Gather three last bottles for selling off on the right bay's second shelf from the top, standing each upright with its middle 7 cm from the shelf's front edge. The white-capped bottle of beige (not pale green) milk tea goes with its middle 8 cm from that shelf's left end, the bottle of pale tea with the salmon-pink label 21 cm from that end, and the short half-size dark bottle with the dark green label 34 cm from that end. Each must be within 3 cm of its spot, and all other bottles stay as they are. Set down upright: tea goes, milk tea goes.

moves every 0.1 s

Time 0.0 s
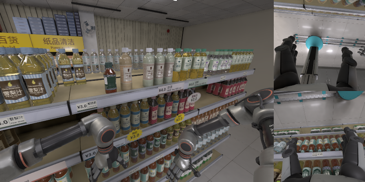C520 R565663357500600500412500453126t500425645i523574647m500574647r477574647e616543336 L472626334500600500588500547126t500576645i523426647m500426647r477426647e404572287

hold
B500496500
B500486500
B500473500
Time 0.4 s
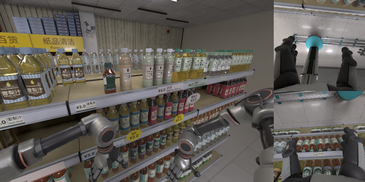C520 R566662358500600500412500453126t500425645i523574647m500574647r477574647e617543336 L473625334500600501588499547126t500576645i523426647m500426647r477426647e404572287

B500460500
B500450500
B500443500
B500439500
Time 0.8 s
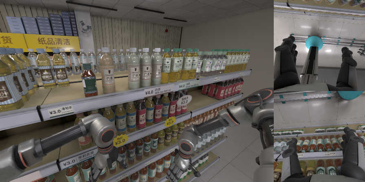C520 R565663357500600500412500453126t500425645i523574647m500574647r477574647e613543334 L472626334500600500588500547126t500576645i523426647m500426647r477426647e400572285

B500439501
B500441501
B500447500
B500455500
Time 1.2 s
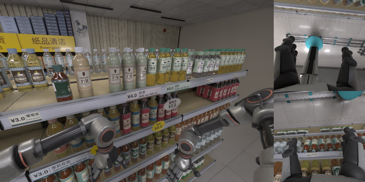C521 R564663357500600500412500453126t500425645i523574647m500574647r477574647e613543334 L472626334500600500588500547126t500576645i523426647m500426647r477426647e401572285

B500466500
B500479500
B500492500
hold
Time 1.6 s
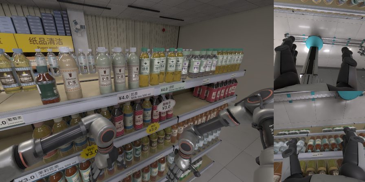C521 R564663357499600500412499453126t500425645i523574647m500574647r477574647e615543335 L472626334500600500588500547126t500576645i523426647m500426647r477426647e403572286

hold
hold
hold
hold
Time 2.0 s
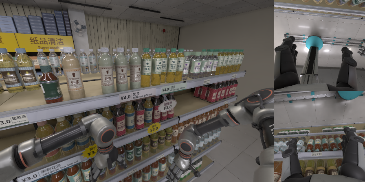C520 R565663357500600500412500453126t500425645i523574647m500574647r477574647e616543336 L472626334500600500588500547126t500576645i523426647m500426647r477426647e404572287

hold
hold
hold
hold
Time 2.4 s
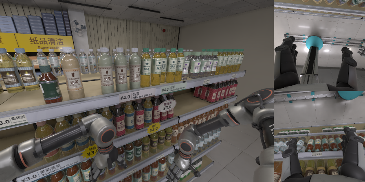C520 R565663357500600500412500453126t500425645i523574647m500574647r477574647e616543336 L472626334500600500588500547126t500576645i523426647m500426647r477426647e404572287

R495489500502498503500t500502500i500498500m500498500r500498500 L490497493501496496500t500497500i500503500m500503500r500503500
R490476500504496507500t500508500i500492500m500492500r500492500 L480493485503493491500t500491500i500509500m500509500r500509500
R482465498505494511500t500512500i500488500m500488500r500488500 L471490480503490487500t500488500i500512500m500512500r500512500
R476457495506493513500t500511500i500489500m500489500r500489500 L466488478503489486500t500489500i500511500m500511500r500511500
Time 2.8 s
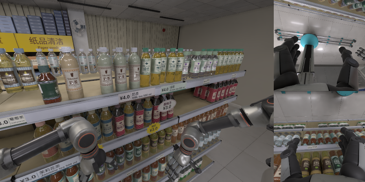C520 R559651357487599506416492446112t500434646i523564647m500564647r477564647e624543328 L463622327514599505581485557112t500566645i523437647m500437647r477437647e390574278

R472456495506493515500t500509499i500490499m500490499r500490499e530507468 L465489479502488486500t500492500i500511500m500511500r500511500
R471459496506493516500t500507499i500496499m500496499r500496499e520501475 L467489482501488485500t500493500i500510500m500510500r500510500
R471461497505493517500t500506500i500496500m500496500r500496500e512494481 L467490485501488485500t500494500i500504500m500504500r500504500
R470462496504494517500t500498500 L466490487501488486500t500494500i500504500m500504500r500504500
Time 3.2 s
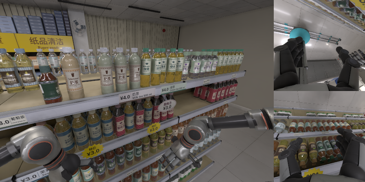C520 R545633355462592511426477437097t500442645i523557647m500557647r477557647e634543316 L448617320534593513564467570094t500558646i523446647m500446647r477446647e371580259

R470463495503495517500t500505502i500493501m500493501r500493501 L467490487500488486500t500502500i500501500m500501500r500501500
R469463495503495517500t500501500i500498500m500498500r500498500 L468490486500488485500t500494501i500507500m500507500r500507500
R469463495503495518500t500503500 L469490488500488486500t500498499i500501500m500501500r500501500
R469464495503494518500t500511500i500496500m500496500r500496500 L470491490500488486500t500495500i500501500m500501500r500501500
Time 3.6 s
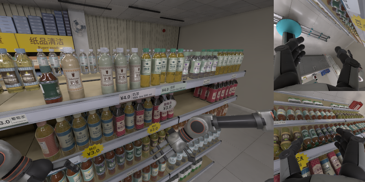C520 R531616353439579511439463430093t500443646i523553647m500553647r477553647e637543312 L435613314550584521541455579087t500555646i523450647m500450647r477450647e360584239

R469464497503494518500t500500499i500501500m500501500r500501500 L472492491500488486500t500488499i500504500m500504500r500504500
R468463497503494518500t500505500i500497500m500497500r500497500 L474492493499487486500t500499500i500499500m500499500r500499500
R469462498503494518500t500497499i500502500m500502500r500502500 L476492494499487486500t500501499
R470461498504493517500 L477492495499487487500
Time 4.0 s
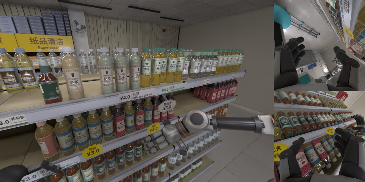C520 R517599351420560508457453423088t500446646i523552647m500552647r477552647e639551311 L424609311561572532515450585085t500552645i523449647m500449647r477449647e355587221

R470458499504493516500 L479492498499487487500
R471457500504493516500 L481492500499487486500
R472456501505493514500 L482493502499487486500t500501500
R472455501506495511500 L483493503499487486500
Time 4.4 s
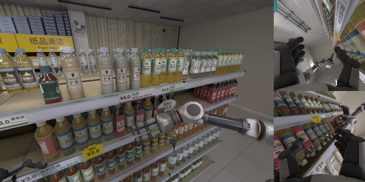C520 R505579351409541503476451416091t500445645i523553647m500553647r477553647e635568317 L415605311568559544487451586087t500553645i523449647m500449647r477449647e354589209

R472454500506498508500 L484492504499488486500
R472454499506500505500 L484492504499488486500
R471455497506504503500 L484492505499488485500
R470455496506507501500 L485492506498488485500
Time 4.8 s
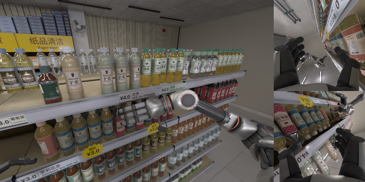C520 R492559350407534509476458412091t500444645i523553647m500553647r477553647e621578331 L408601314570545555461459583087t500554645i523449647m500449647r477449647e354590201

R469456495507509500500 L486492507498487486500
R467457496508511500500 L487493508499487486500
R466457497510512500500 L488493508499488486500
R466458497511512500500 L488493509498487486500
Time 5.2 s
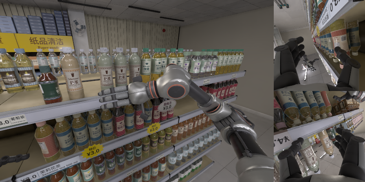C520 R477540349410532528462470412091t500444645i523553647m500553647r477553647e600569348 L403597318567532567439472574087t500554645i523449647m500449647r477449647e355592197

R466461498512512500500 L488493509498487486500
R467465500514512500500 L490493509499487486500
R469470502516510501500 L490494509499487486500
R472474504516508501500 L490493510498487487500
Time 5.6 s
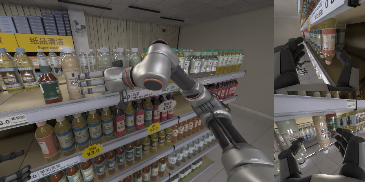C520 R463525349415523548449488415091t500444645i523553647m500553647r477553647e578555356 L398594322558521579421489561087t500554645i523449647m500449647r477449647e356594194

R477480505515506501500 L492494510498488488500
R482486505512505501500 L494495508499489490500
R491493503507503501500e491492500 L497497504499493494500
R498498501 L499499501
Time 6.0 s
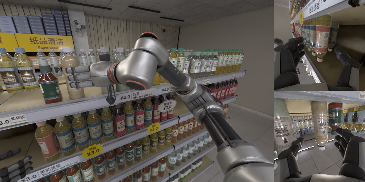C520 R457519351418514556444500417091t500444645i523553647m500553647r477553647e568549356 L395592325550516585413501550087t500554645i523449647m500449647r477449647e357594193

hold
hold
hold
hold
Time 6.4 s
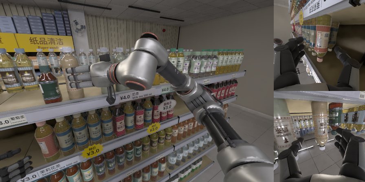C520 R457519351418514556444500417091t500444645i523553647m500553647r477553647e568549356 L395592325550516585413500550087t500554645i523449647m500449647r477449647e356594193

hold
R499501501 L500500500
hold
hold
hold
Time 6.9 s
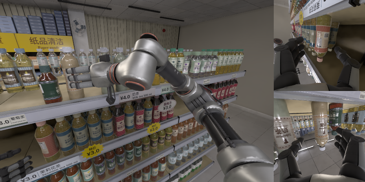C520 R456520351418514556444500417091t500444645i523553647m500553647r477553647e568549356 L395592325550516585413500550087t500554645i523449647m500449647r477449647e356594193

R491500505500499500500t500507500i500496500m500496500r500496500 L504500510t500494500i500504500m500504500r500504500
R482500511500498500500 L508500520
R476501517500497500500i500496500m500496500r500496500 L509501527i500504500m500504500r500504500
R474501519t500502500i500496500m500496500r500496500 L510501529500500500500i500504500m500504500r500504500
